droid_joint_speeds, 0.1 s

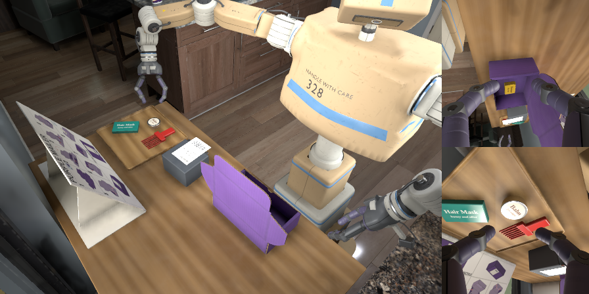R joints 112 67 -129 53 -66 43 -61, 412 -568 101, 29 37 -88, -79 62 0, 50, tips 0 -34 146, 0 33 146. L joints 121 63 -111 121 -57 16 -20, 387 252 176, 23 -45 -86, 97 14 19, 40, tips 0 28 146, 0 -28 147. Torso joints 553. Base. Camera 851 359 830, -46 -54 -71, -76 65 1

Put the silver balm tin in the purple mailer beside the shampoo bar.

[-0.61, -0.07, 0.26, 0.03, 0.54, -0.06, 0.30, 0.45, 0.000, 0.000, 0.000, 0.000, 0.000, 0.000, 0.00, 0.00, 0.00, 0.00, 0.00, 0.00, 0.00, 0.68, 0.000, 0.000, 0.000, 0.000, 0.000, 0.000, 0.000, 0.000, 0.000, 0.00]
